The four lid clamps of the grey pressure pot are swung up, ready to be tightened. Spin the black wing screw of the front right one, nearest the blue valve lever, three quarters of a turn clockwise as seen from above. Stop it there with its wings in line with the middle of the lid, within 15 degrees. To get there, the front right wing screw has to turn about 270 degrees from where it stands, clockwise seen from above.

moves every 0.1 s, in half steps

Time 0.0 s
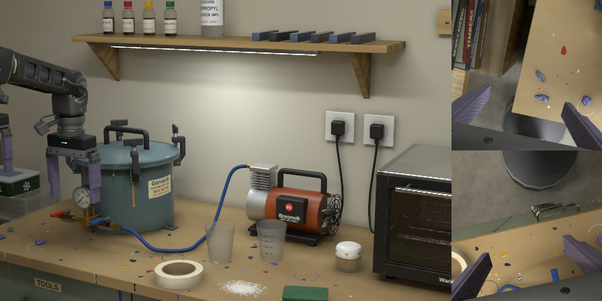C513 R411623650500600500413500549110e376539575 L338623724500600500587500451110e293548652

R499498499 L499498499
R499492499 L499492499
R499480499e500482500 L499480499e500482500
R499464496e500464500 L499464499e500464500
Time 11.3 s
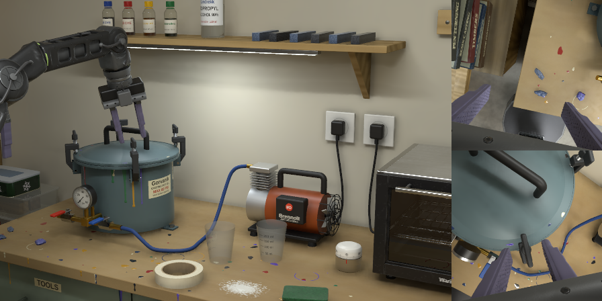C513 R438599705513596524594480526047e381551621 L338613724500600500587500451110e293538652

R487460471504500499500e490470469
R477456461504500499500e476464460
R475460452503500497500
R471468442
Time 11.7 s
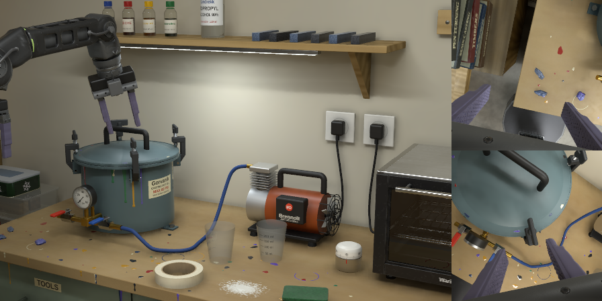C513 R434589696515595527594478526060e376542611 L338613724500600500587500451110e293538652

R467476435500500500500
R472484444
R480492461
R488498478
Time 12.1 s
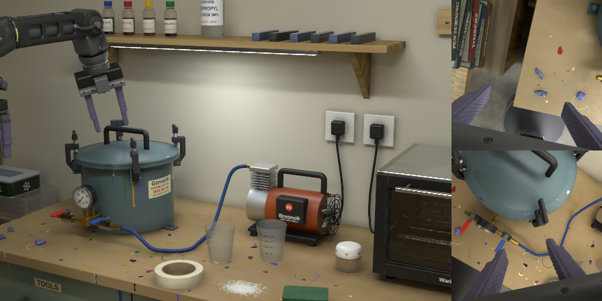C513 R428587686515595527594478526060e371534598 L338613724500600500587500451110e293538652

hold
hold
hold
hold
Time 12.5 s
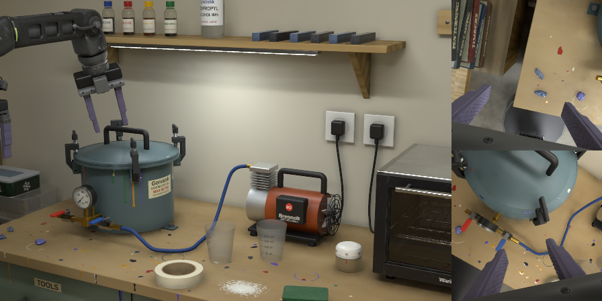C513 R428587685515595527594478526060e371534598 L338613724500600500587500451110e293538652

hold
hold
hold
hold
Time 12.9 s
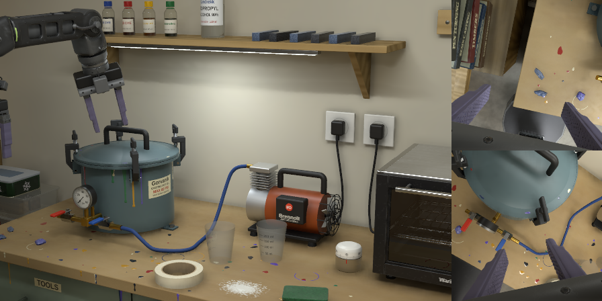C513 R428587685515595527594478526060e371534598 L338613724500600500587500451110e293538652

hold
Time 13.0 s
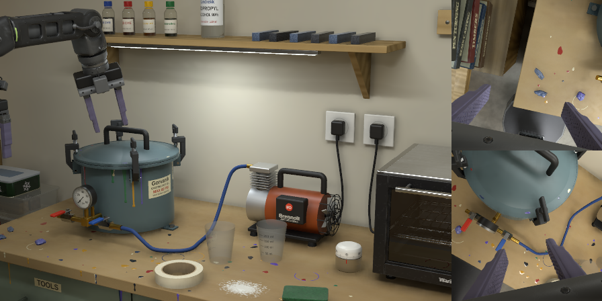C513 R428587685515595527594478526060e371534598 L338613724500600500587500451110e293538652

hold
R500498497
done
